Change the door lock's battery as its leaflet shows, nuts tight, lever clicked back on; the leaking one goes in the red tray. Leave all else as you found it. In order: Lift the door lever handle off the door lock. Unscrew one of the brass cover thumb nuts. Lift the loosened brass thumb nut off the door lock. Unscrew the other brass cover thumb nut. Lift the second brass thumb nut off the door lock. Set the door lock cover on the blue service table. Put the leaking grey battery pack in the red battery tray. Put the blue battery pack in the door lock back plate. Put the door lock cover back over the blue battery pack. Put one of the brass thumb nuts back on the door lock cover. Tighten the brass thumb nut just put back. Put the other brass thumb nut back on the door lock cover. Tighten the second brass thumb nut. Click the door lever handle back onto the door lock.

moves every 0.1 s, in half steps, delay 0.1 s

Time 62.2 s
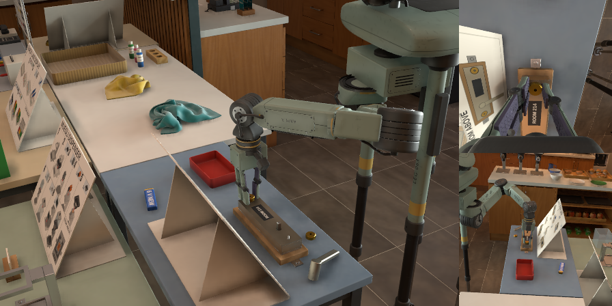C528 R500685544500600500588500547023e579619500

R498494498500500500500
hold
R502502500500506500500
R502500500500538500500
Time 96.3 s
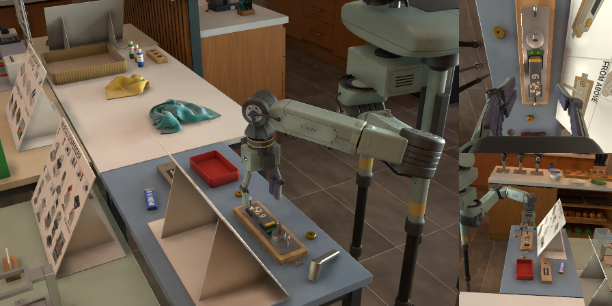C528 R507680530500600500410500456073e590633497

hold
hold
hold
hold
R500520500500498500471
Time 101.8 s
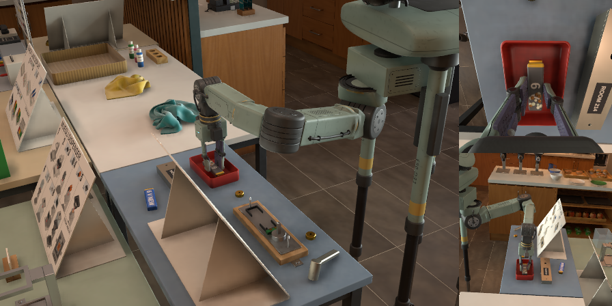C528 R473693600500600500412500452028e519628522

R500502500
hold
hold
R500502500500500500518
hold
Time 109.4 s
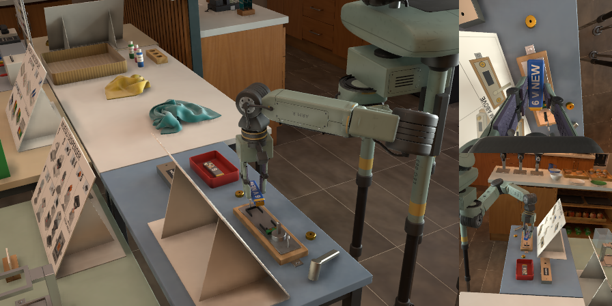C528 R505677533500600501594500535028e590622500

R508548485498484500500
R503530496
hold
R500502500
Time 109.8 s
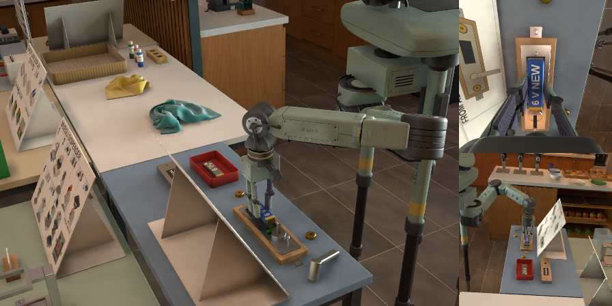C528 R507686530500600500589500545028e592624499

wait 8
R500500500
R500506500
R500512500
R500516500
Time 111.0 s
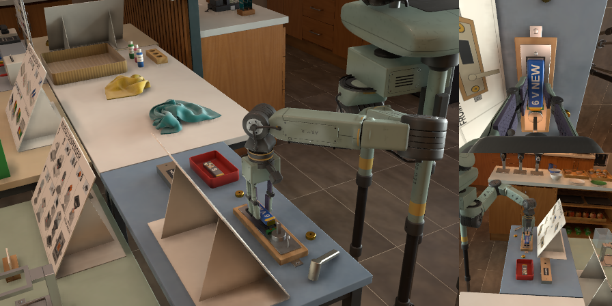C528 R507687530500600500589500545028e592624499

R500514500
R500508500
hold
hold
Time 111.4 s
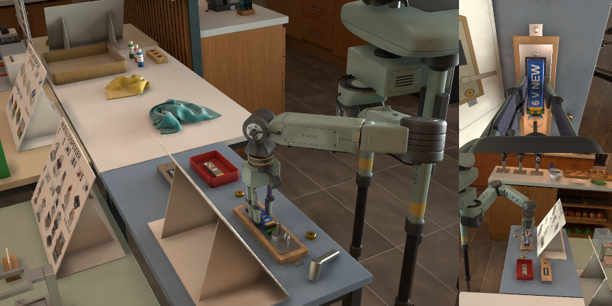C528 R507690530500600500589500545028e592625499

R500500500500500500540
R500500500500500500540
R500500500500500500540
R500500500500500500537
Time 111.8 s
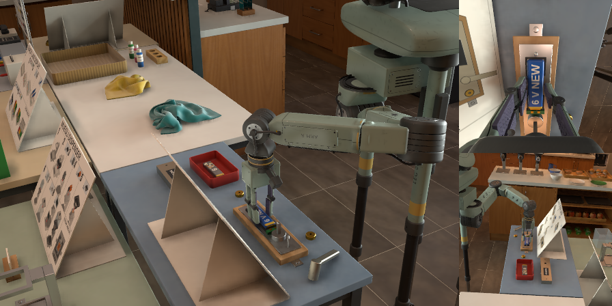C528 R507690530500600500589500545040e592625499

hold
hold
hold
hold
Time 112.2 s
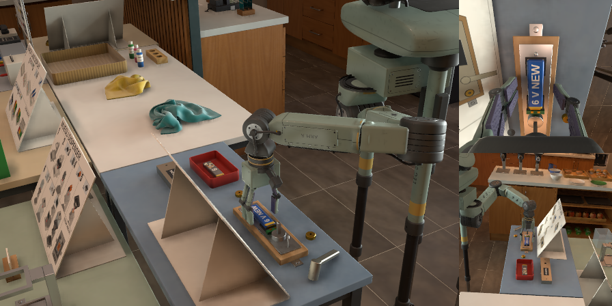C528 R507690530500600500589500545074e592625499

R500496500
R500480500500506500500
R497460504500518500500
R484438518500544500500
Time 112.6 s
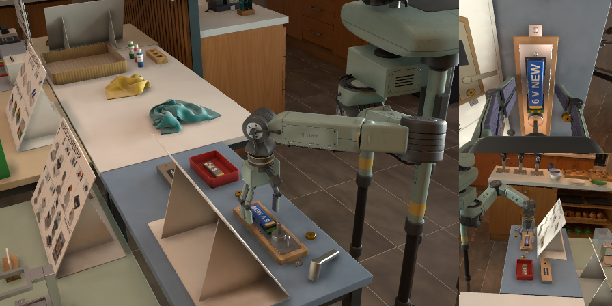C528 R507687530500600500591500542074e592624499

R467430536500572500500e450494496
R448450558500596500500e416506493
R434478572500610500500e392518494
R427496577500614498500e379524500
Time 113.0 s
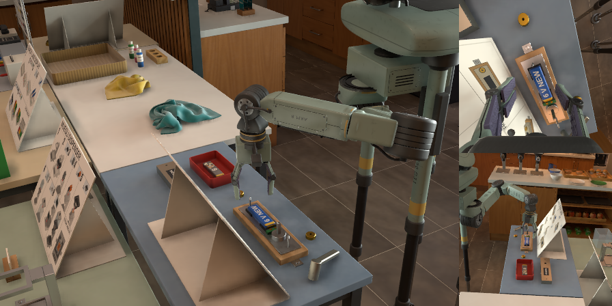C528 R499675539500600500599500487073e576624498

R423500579500616500500
R423502579500616500500
R419500576500618502500
R418500574500618502500e392510536
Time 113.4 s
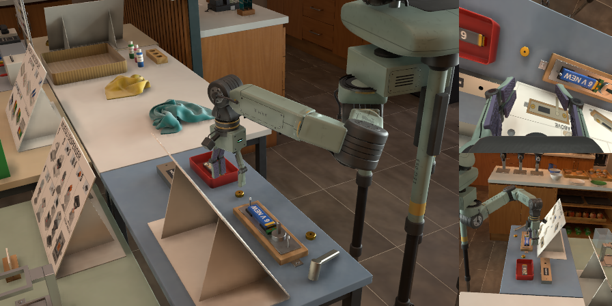C528 R483675556501600500555499417073e550629502

R416502572500618502500e401494546
R417500566500614500500e407498550
R413500565502614500500
R409502565502616502500
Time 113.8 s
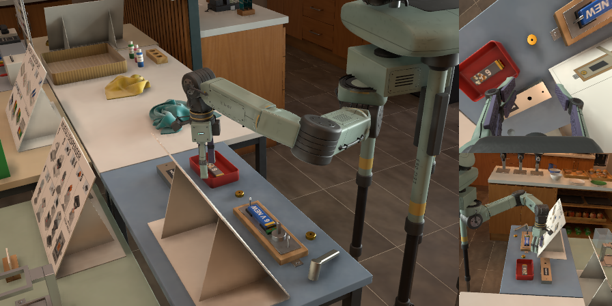C528 R465675570501600500474500404073e529629513

R413510561500614502500
R429526549499594504500
R449540536500566502500
R471542518502536502500
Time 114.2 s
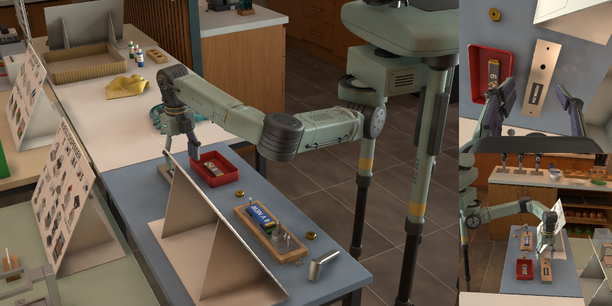C528 R449679583501600500415501447073e515634525

R491534505502512502500
R500520498
hold
hold
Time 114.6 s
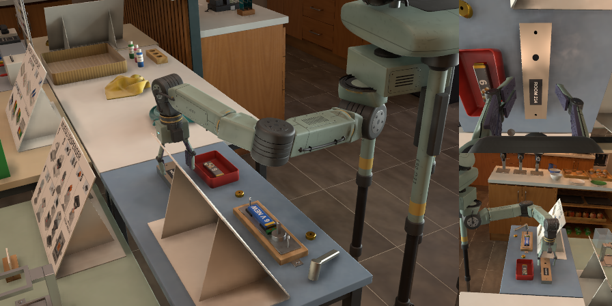C528 R447684584500600500410500456074e514637525

hold
hold
hold
R500514498
R500530498
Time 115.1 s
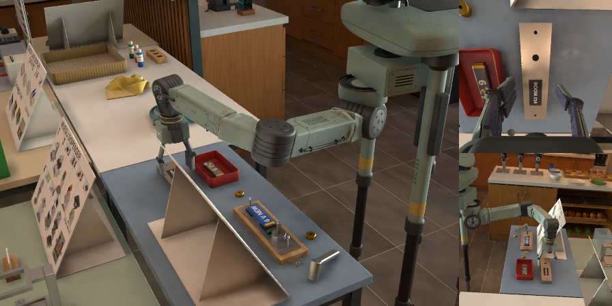C528 R447685584500600500411500455073e514637525

R500542498
R500542500
R500536500
R500526500
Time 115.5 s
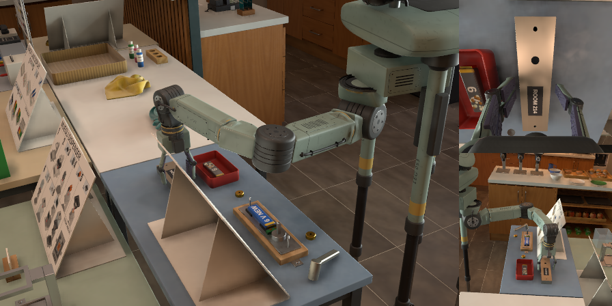C528 R447694584500600500411500455074e514641524

R500514500
hold
hold
hold
R500500500498500500476
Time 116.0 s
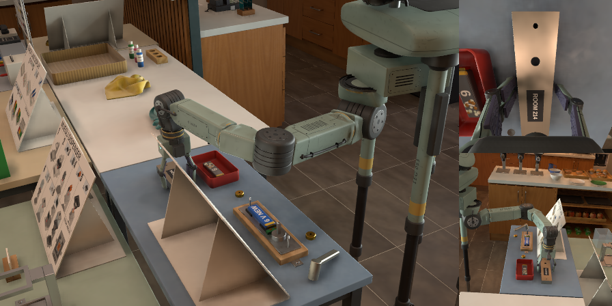C528 R447696584500600500411500455074e514642524

hold
hold
hold
hold
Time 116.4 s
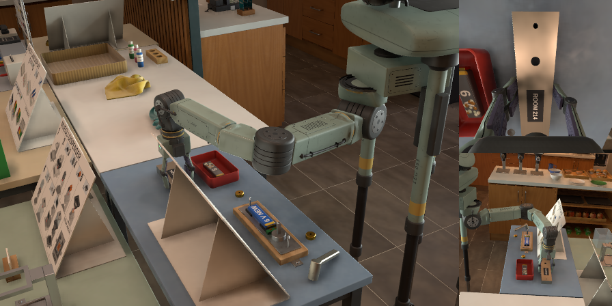C528 R447696584500600500411500455058e514642524

hold
hold
hold
R500488500
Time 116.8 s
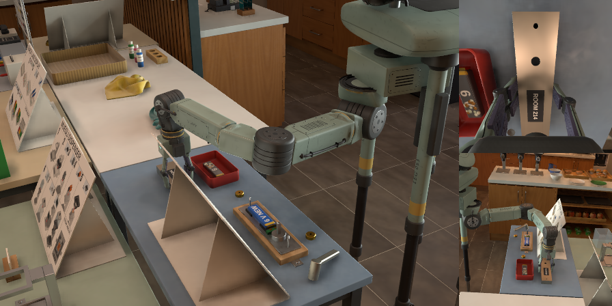C528 R447696584500600500411500455057e514642524

R500468500
R500442500
R502418500
R515408508
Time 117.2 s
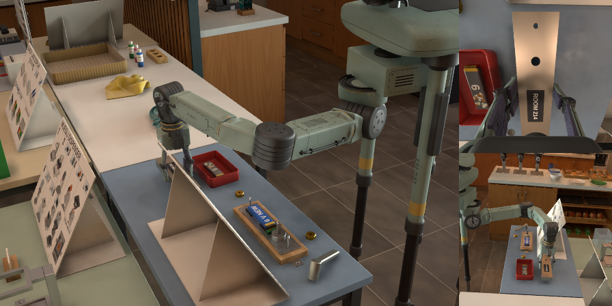C528 R447685584500600500411500455057e514637525

R538414519e518434500
R563440512e535444482
R584470487e554474457
R591494455e571498439
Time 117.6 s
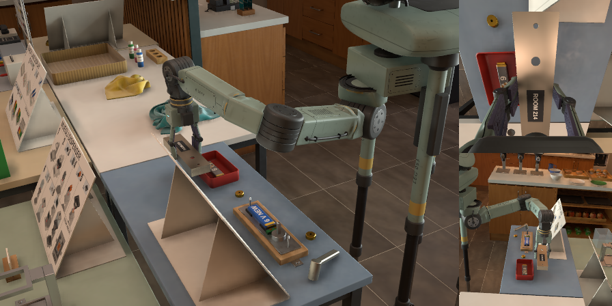C528 R459672585499600499411499455057e521626521

R585502432e583506432
R579500422
R576500413
R572500411e609486450
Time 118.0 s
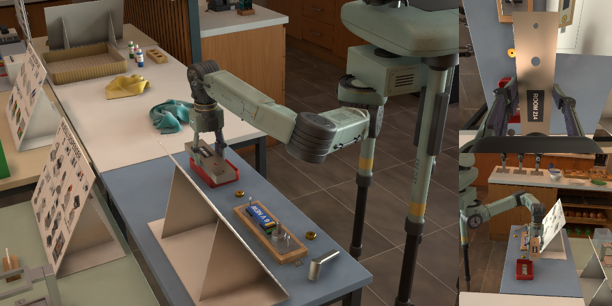C528 R476672569499600500411499455057e540628507

R568502410e614482458
R568500410
R566500410
R566500408e612502478
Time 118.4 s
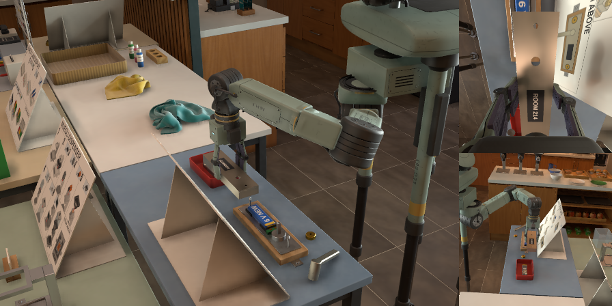C528 R490672550500600500411500455057e563628499

R566500410e616488489
R568500410e612498494
R568504410e607514498
R559520421e596498508
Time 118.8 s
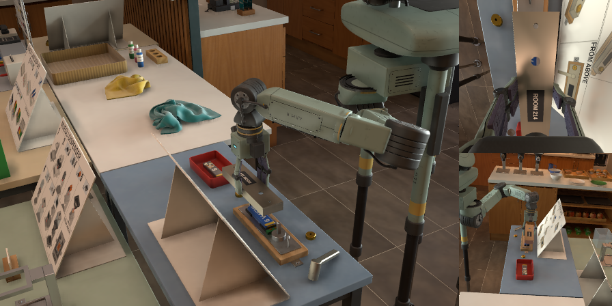C528 R504672531500600500410500455057e586628497

R546544437e577500510
R529552461
R512546483500500500500
R503528496
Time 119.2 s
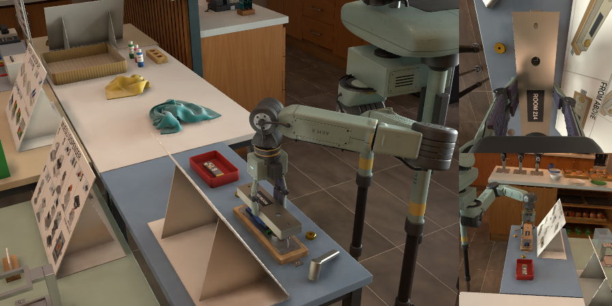C528 R511682522500600500411500455057e598630498

R500510500
hold
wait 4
R500500500
hold
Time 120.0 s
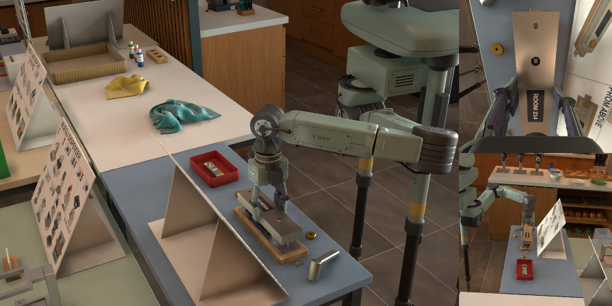C528 R511684522500600500411500455057e598631498

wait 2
R500500500
R500504500
R500510500
R500516500
R500518500
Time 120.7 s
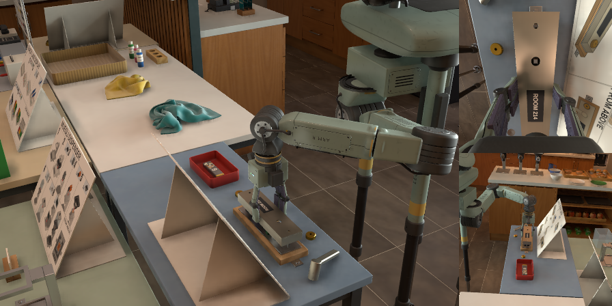C528 R511685522500600500411500455057e598632498

R500518502
R498516500
R496514499
R500508500
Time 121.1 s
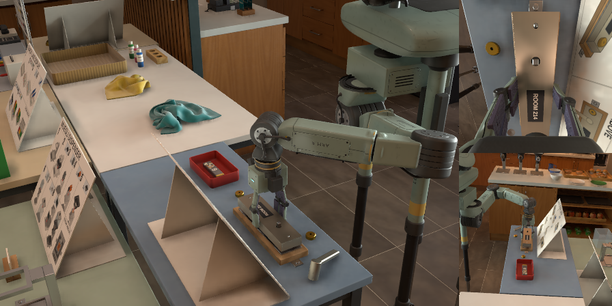C528 R511689522500600500410500455057e597634498

R504504501
R506504501
R506506501
hold
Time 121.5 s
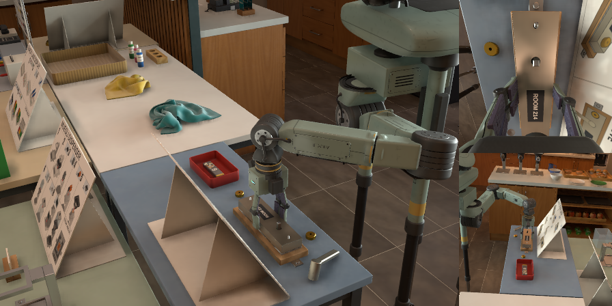C528 R511690522500600500411500455057e598634498

R498500500
hold
hold
hold
